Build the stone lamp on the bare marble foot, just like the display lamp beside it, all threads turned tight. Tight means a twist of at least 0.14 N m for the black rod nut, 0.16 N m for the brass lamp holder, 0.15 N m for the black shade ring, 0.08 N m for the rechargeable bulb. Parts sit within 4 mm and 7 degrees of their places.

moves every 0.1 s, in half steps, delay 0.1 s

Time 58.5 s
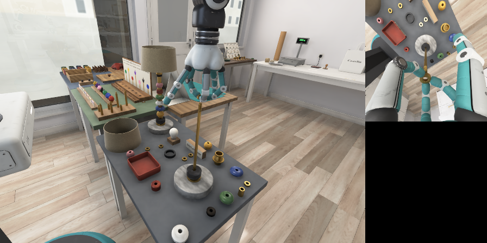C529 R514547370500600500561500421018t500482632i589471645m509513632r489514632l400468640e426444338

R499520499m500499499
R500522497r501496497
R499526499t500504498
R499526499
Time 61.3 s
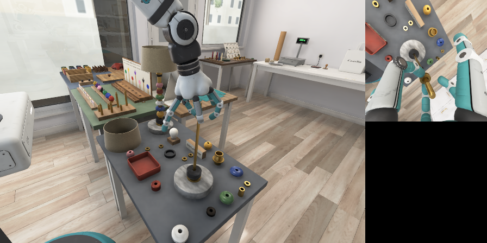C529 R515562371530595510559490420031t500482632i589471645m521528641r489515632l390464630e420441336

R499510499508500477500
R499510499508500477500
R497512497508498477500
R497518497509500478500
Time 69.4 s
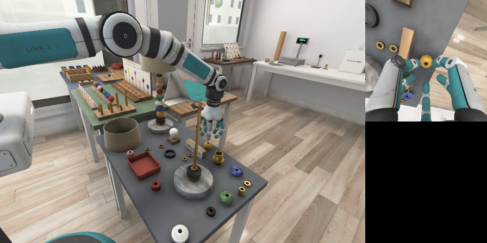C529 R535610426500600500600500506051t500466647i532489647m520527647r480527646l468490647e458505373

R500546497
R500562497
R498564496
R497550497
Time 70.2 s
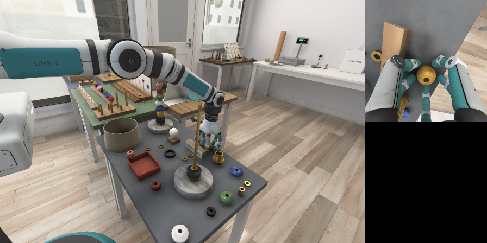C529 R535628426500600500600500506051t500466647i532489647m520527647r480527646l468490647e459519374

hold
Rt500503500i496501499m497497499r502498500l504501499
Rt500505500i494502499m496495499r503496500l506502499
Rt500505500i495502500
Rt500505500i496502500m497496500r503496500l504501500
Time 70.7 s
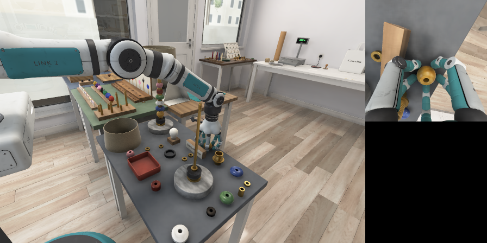C529 R535628426500600500600500506043t500471647i528491646m517524646r483524646l473491646e459519374

Rt500505500i496502500m498496500r503496500l504501500
Rt500503500i499500500m499499500r503496500l504501500
Ri497501499m499498499r501499499l502500499
Rt500505498i493502497m496494497r504495497l506502497
Rt500508496i488504494m493490495r506491495l510503495
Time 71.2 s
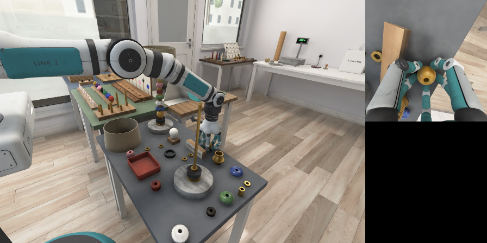C529 R535628426500600500600500506039t500473647i527492647m516523647r484522647l475492647e459519374

Rt500509496i487504494m492489495r507490495l512504495
Rm493489495
Rt500508496
Rr507491495
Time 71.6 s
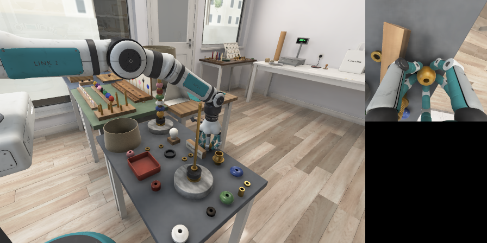C529 R535628426500600500600500506036t500474646i525492646m515522646r484521646l475492646e459519374

hold
hold
R500478497
R500462497
R499452499
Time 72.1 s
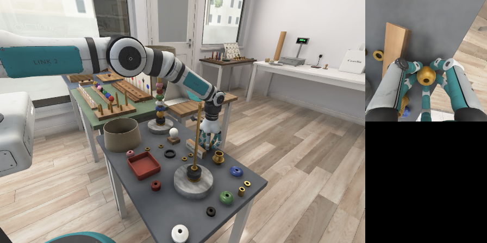C529 R535625426500600500600500506036t500474646i525492646m515522646r484521646l475492646e459518374

R499456499
R500470500
hold
hold
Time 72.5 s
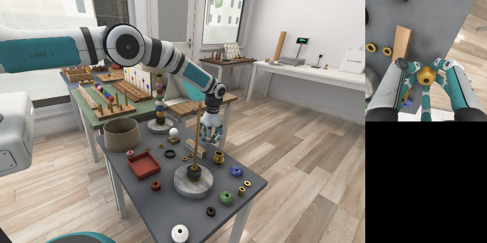C529 R535618426500600500600500506036t500474646i525492646m515522646r484521646l475492646e459511374

R498496496
R498488496e503498500
R500472497e501484501
R499456499e503470500
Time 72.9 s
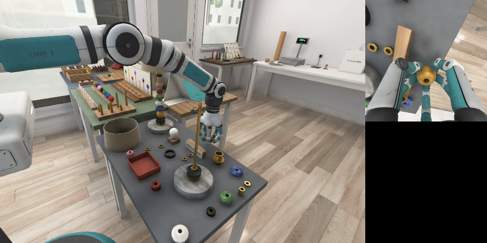C529 R535617426500600500600500506036t500474646i525492646m515522646r484521646l475492646e459510374

R499456499e503468500
R497460497e503470500
R500464497e501474501
R500466497e503476500
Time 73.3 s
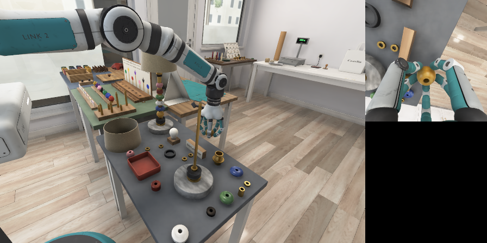C529 R535608426500600500600500506036t500474646i525492646m515522646r484521646l475492646e459502374

R497464497e503474500
R499472499e501482501
R499478499e501486501
R500486497e503490500
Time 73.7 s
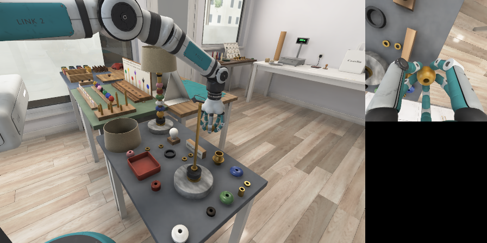C529 R535602426500600500600500506036t500474646i525492646m515522646r484521646l475492646e459496374

hold
hold
hold
R499494499
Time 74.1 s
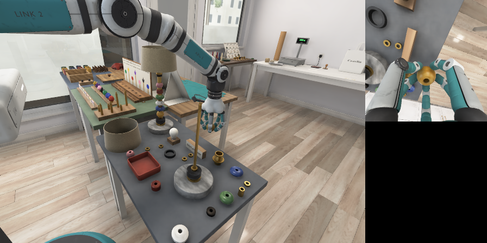C529 R535601426500600500600500506036t500474646i525492646m515522646r484521646l475492646e459494374

R496492496
R494480483500506500500r508491495l511504495
R487460467500514500500
R481436447501524501500
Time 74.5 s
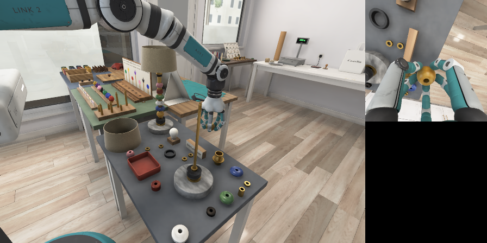C529 R534597423500600500600500501036t500474646i525492646m515522646r485521646l475492646e458486372

R475418433501532501500i489503495m494488494
R472410425500536500500
R469408422499536501500
R469406422499536501500
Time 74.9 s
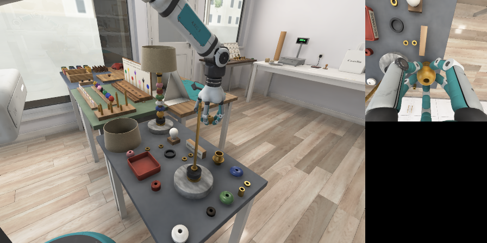C529 R529581410501600501598499479036t500474646i525492646m516521646r485521646l475492646e455467366

R470406420499538501500
R470406420499540501500
R472406422499540501500
R472406422499538501500
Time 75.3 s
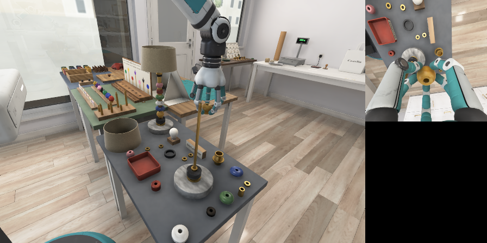C529 R522561393501600500588500452036t500474646i525492646m516521646r485521646l475492646e446447355

R472406422499538501500
R472410425499538501500
R473418432499536501500
R480438448500528500500
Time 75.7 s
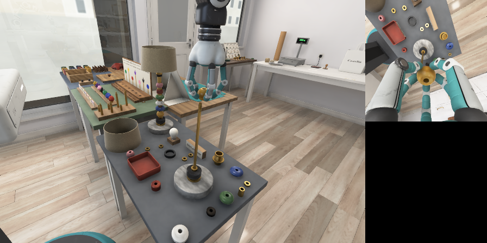C529 R516542376500600500570500429036t500474646i525492646m516521646r485521646l475492646e434432344

R489458465500518500500m493490495r507491495l511503495
R494478480499510501500
hold
hold
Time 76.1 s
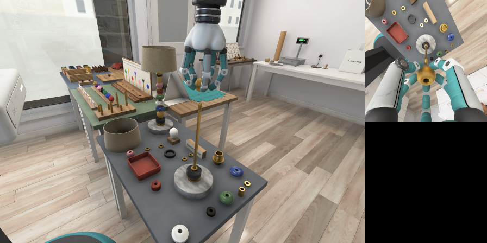C529 R514535370500600500561500421036t500474646i525492646m516521646r485521646l475492646e427427339

hold
R499518499
R499538499t500507497i491504496m494491495r506492495l510502495
R499542499i491504497r505493496l509502496
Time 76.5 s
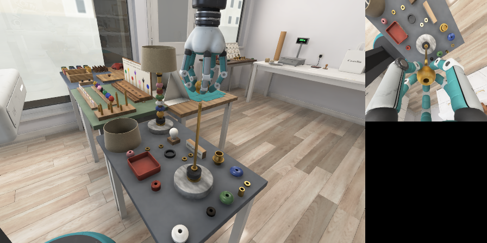C529 R514538370500600500561500421036t500474646i525492646m516521646r485521646l476492646e428428339

R499534499t500506498i492503497m495492496
R497524497r505494497l508502497
R497520497t500506498i492503497l507502497
R499520499m496493496r504495497
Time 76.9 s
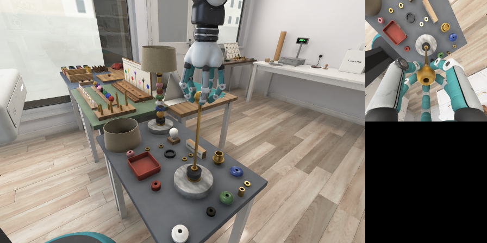C529 R514546370500600500561500421037t500473647i526492647m515522646r485521646l475492646e431430340

R499524499
R499526499m496493497
R499524499
R500514497t500505498i493502497r504495498l507502497
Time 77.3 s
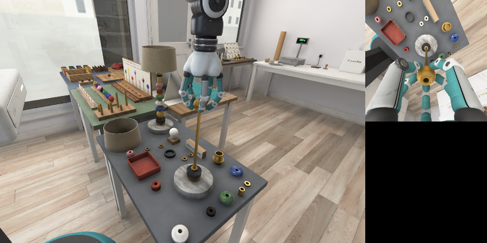C529 R514551370500600500561500421037t500474647i526492647m516522646r485521646l475492646e433431341

hold
hold
hold
Ri502500500m501501500l498499500
hold
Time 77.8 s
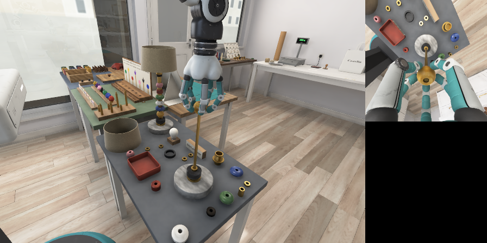C529 R514552370500600500561500421037t500474647i526492647m516522646r485521646l475492646e434432341

Ri502499500m501501500
R499498499i501499500m501501500l498500500
Ri501499500m501502500l498500500
Ri502499500
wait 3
